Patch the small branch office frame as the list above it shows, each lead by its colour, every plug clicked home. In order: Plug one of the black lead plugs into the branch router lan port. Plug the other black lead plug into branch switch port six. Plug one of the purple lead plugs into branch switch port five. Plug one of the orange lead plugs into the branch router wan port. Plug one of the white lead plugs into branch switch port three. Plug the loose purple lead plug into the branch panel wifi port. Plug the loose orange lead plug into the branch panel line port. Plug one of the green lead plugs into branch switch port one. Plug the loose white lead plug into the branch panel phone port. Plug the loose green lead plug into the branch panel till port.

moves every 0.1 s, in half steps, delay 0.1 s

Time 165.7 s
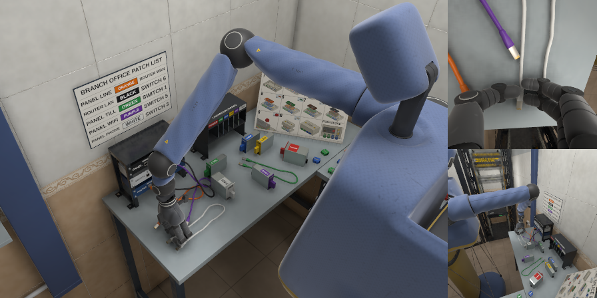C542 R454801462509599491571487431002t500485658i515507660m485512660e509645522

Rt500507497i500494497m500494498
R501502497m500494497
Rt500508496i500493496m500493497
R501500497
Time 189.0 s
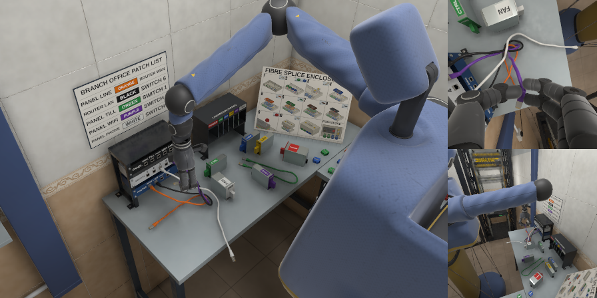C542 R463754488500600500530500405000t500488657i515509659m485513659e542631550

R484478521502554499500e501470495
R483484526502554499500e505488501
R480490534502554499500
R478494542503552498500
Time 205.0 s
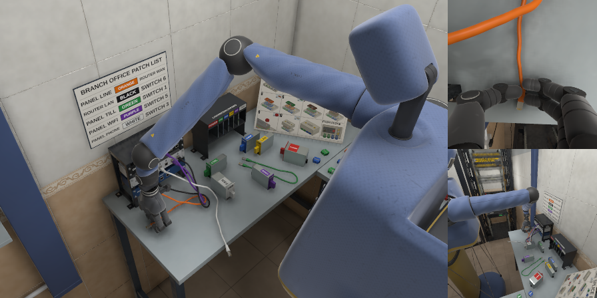C542 R433802478500600500569500427000t500488657i515509659m485513659e509651522

Ri500491495
hold
R499492498
R499474498
R501448497500504500500t500511493m500487494
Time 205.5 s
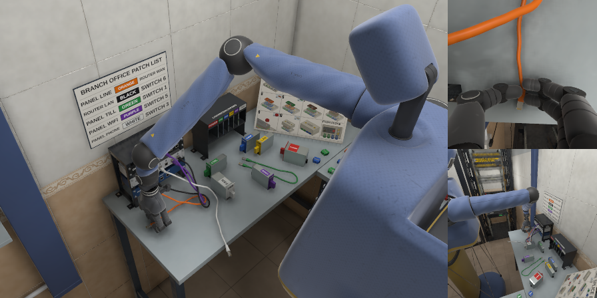C542 R433801478500600500569500427000t500489657i515509659m485513660e509650522

R505426497500508500500t500508496i500494497m500490496
R512406498500518500500t500505497i500497498m500493497e519442517
R517394497499528498500t500507496i500495497m500491496
R521386500501538497500t500509495i500494496m500490495
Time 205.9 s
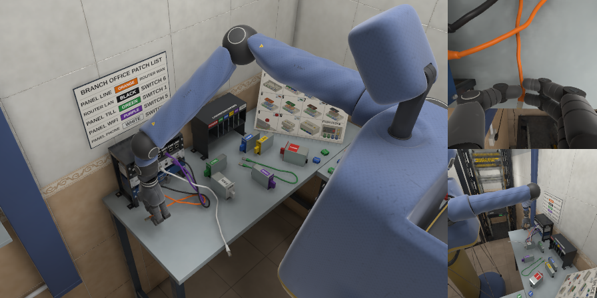C542 R434787478499600500564500423001t500488658i515509659m485513660e512641525

R524386498501544497500t500510494i500493496m500489495
R529388502499548498500t500511493i500491495m500488494e539444528
R536392514499550498500t500513492i500490494m500486493
R543402531501554497500
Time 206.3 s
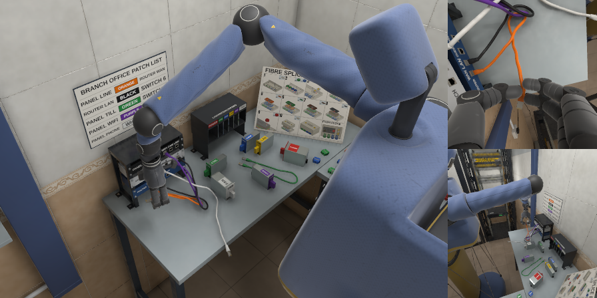C542 R439764478499600500538500407000t500488658i515509659m485513660e520628531

R553418548501556497500t500513492
R559438563498556497500m500486493
R563452577498556497500e580484560
R559466584500556496500e576488553
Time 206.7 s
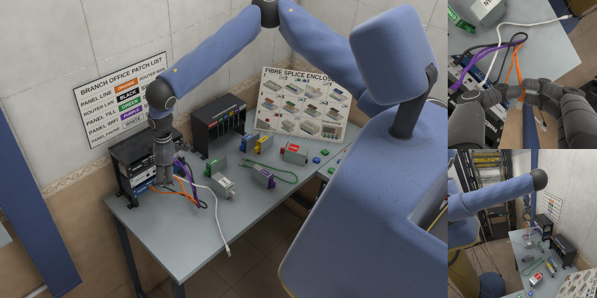C542 R450747488499600500499500400000t500489657i515508659m485513660e535620542

R554480587501556495500e564500544
R541500583503554494500e548516535
R525518580504548491500e525524523
R511532572503540489500e504530511
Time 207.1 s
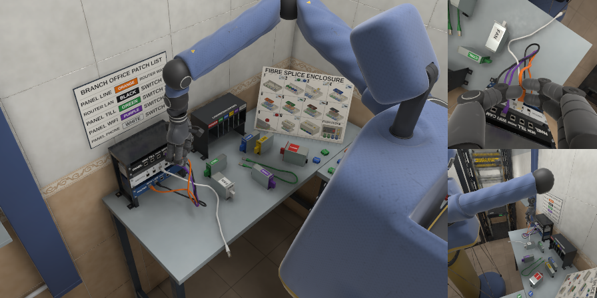C542 R461743506501600500460500409000t500489657i515509659m485513660e550619552

R502536559503532489500e488524500
R498534545504526491500e480504489
R498528533503520494500e480494486
R499514522502512496500
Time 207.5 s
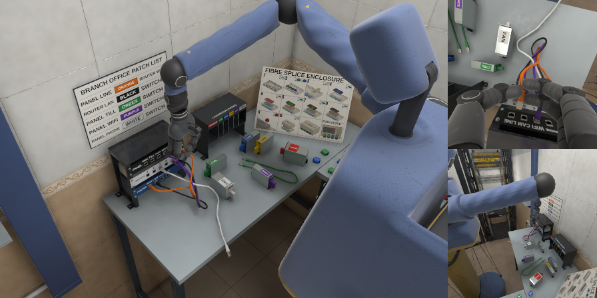C542 R462751520508600500438505422000t500489657i515509659m485513660e549623553

R501504509
hold
hold
hold
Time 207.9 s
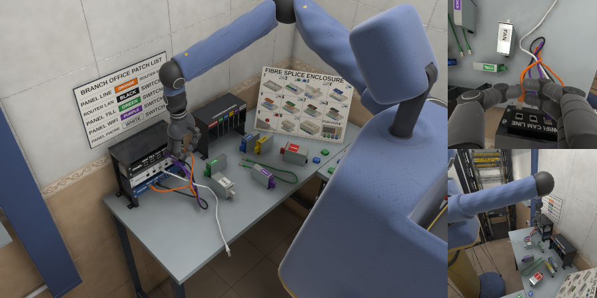C542 R462753523510599500434507426000t500489657i515509659m485513660e548622552

hold
hold
R498498497
hold
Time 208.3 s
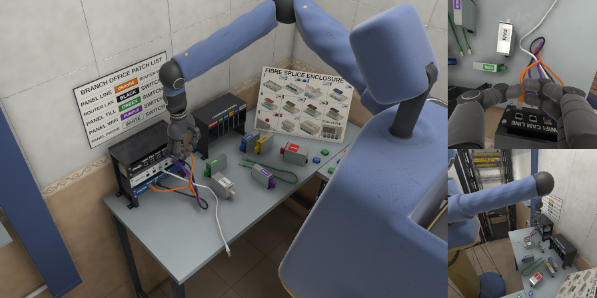C542 R462753523510600501434507425000t500489657i515509659m485513660e548622552

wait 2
R499498498
R498500501500496504500
R497502502501494506500
R496502505501496506500
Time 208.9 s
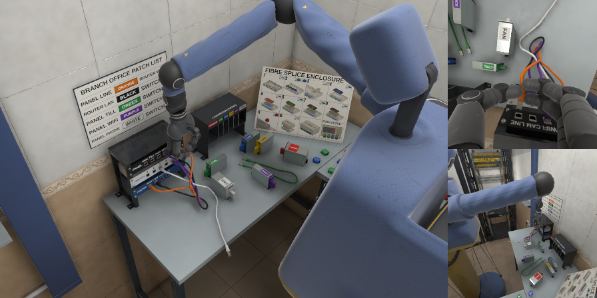C542 R462753524509600501435506425000t500489657i515509659m485513660e548623553

R493500504
R491498505
R491498505
R493498504
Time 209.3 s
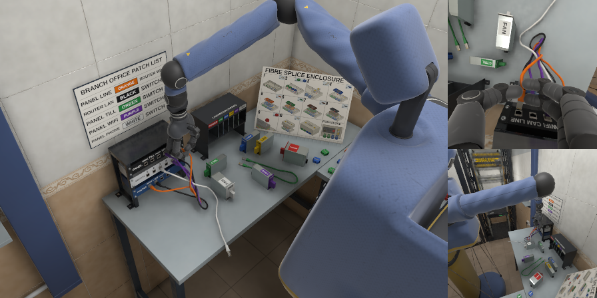C542 R460754525506600501436505424000t500489657i515509659m485513660e549623553

R495496503
R497496502
hold
R497498499
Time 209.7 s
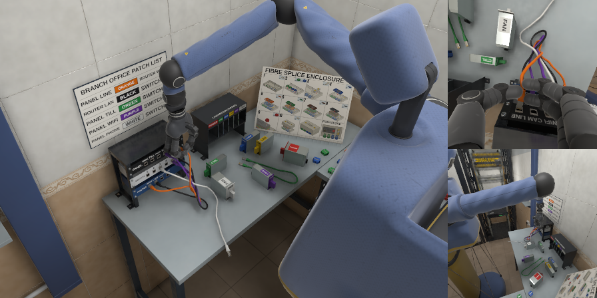C542 R459754526506600501436505424000t500489657i515509659m485513660e549623553

hold
R501496497
hold
hold
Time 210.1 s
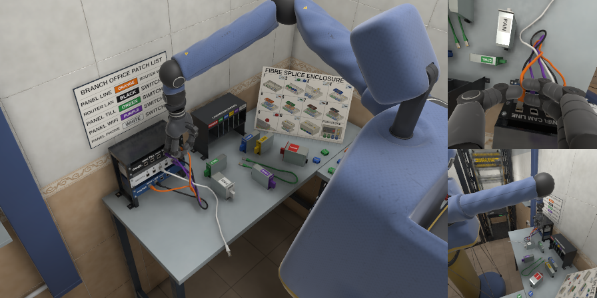C542 R459754527506600501436505424000t500489657i515509659m485513660e549624553

hold
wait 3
R500498496
R499496494
hold
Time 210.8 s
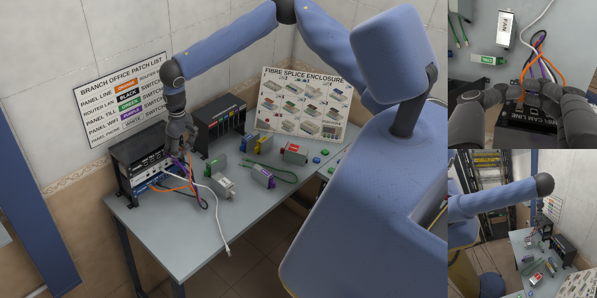C542 R459754527506600501436505424000t500489657i515509659m485513660e549623553

hold
R498496497
hold
R499496498
hold
R499498498
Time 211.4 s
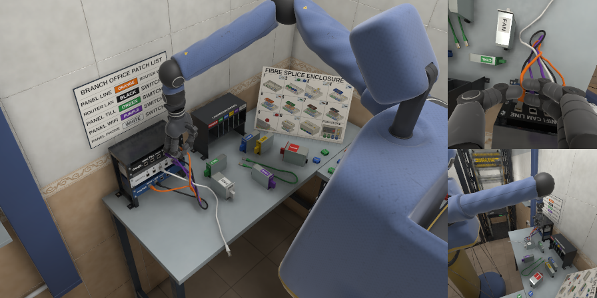C542 R459753526506600501436505424000t500489657i515509659m485513660e549623553

R501498497
hold
hold
hold
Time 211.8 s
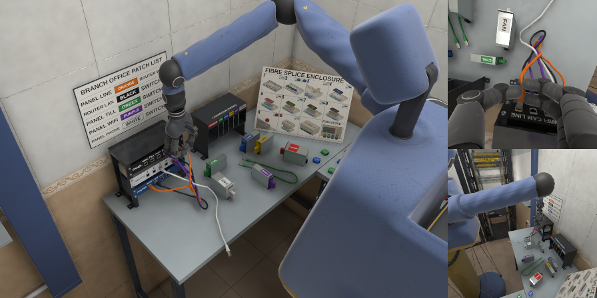C542 R459754526506600501436505424000t500489657i515509659m485513660e549623553

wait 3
R500496496
R500494496
hold
R501494497503500501500
hold
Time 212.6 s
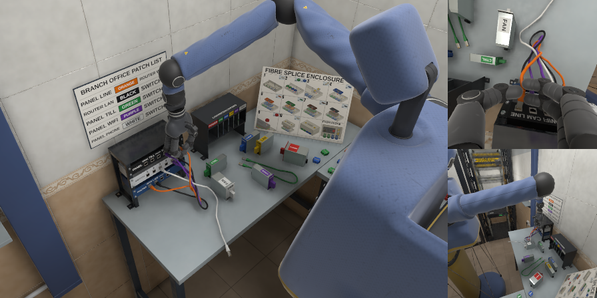C542 R459753526506600501436505424000t500489657i515509659m485513660e549623553

R499496498
R497496499501500502500
hold
R497496499504500502500
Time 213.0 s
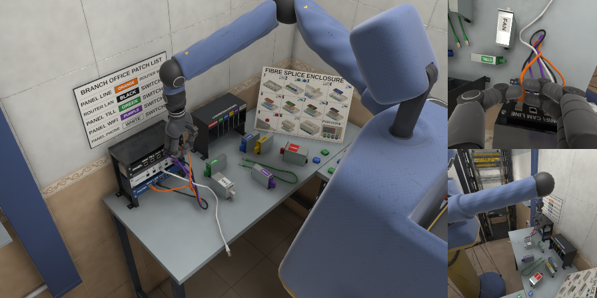C542 R459753526505600502436505424000t500489657i515509659m485513660e549623553

R496498500
hold
R501496497
R501496497
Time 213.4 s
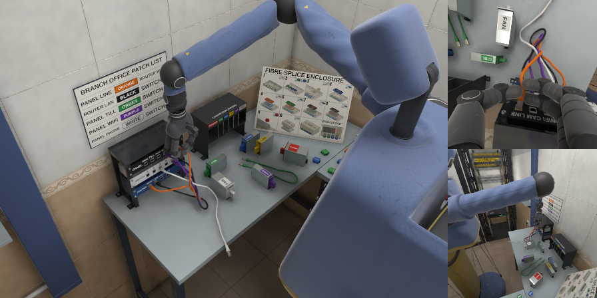C542 R459753526504600504435506424000t500489657i515509659m485513660e549623553

hold
hold
hold
hold
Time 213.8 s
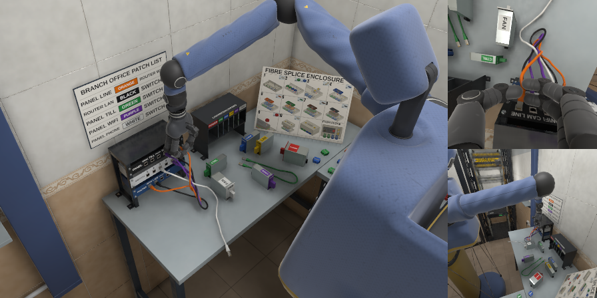C542 R459753526504600504435506424000t500489657i515509659m485513660e549623553

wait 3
R499498498
hold
hold
R499498498
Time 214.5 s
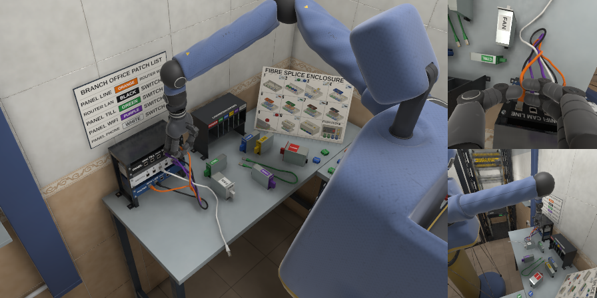C542 R459753526504600504436506424000t500489657i515509659m485513660e549623553

R497498499
hold
R496498500
hold
R501498497
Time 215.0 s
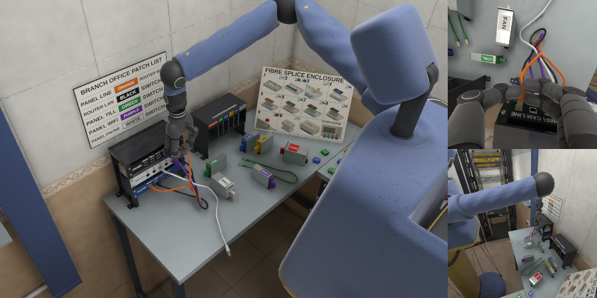C542 R459753526504600504436506424000t500489657i515509659m485513660e549623553

hold
hold
hold
hold
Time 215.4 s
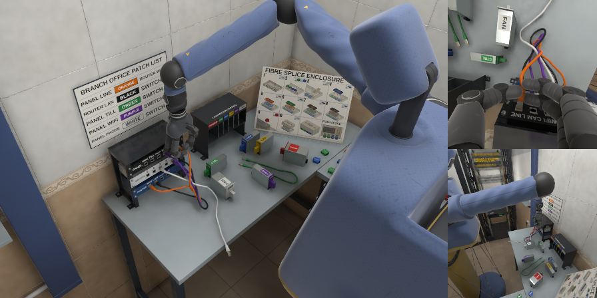C542 R459753526504600504436506424000t500489657i515509659m485513660e549623553

hold
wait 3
R499498498
hold
hold
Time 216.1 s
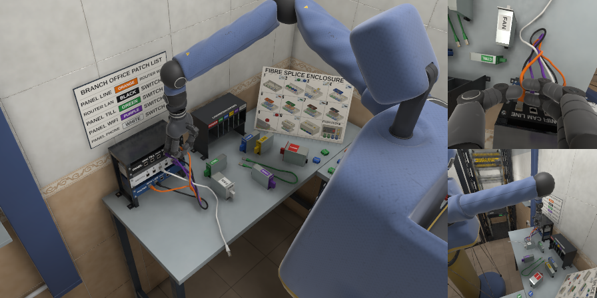C542 R459753526504600504436506424000t500489657i515509659m485513660e549623553

R499498498
R497500499
hold
R496498500
hold
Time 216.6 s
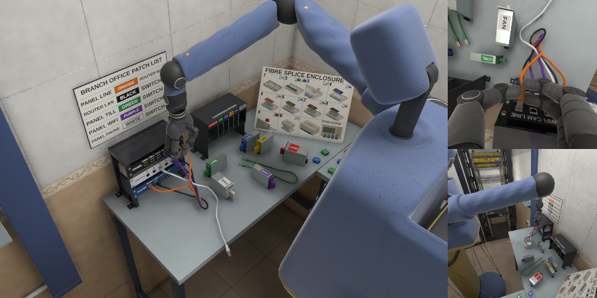C542 R459754526504600504436506424000t500489657i515509659m485513660e549623553

R501498497
hold
hold
hold
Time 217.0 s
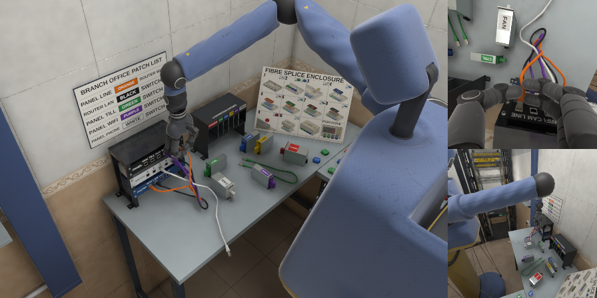C542 R459754526504600504436506424000t500489657i515509659m485513660e549623553

hold
hold
R498496497
R498496497497500499500
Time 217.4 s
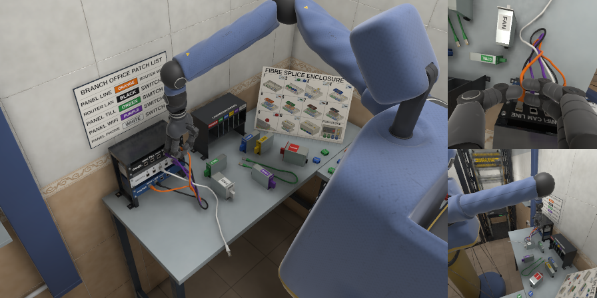C542 R459754526504600504435506424000t500489657i515509659m485513660e549623553

R499494498494500497500
R499494498492500498500
R499494498493500500500
R499494498
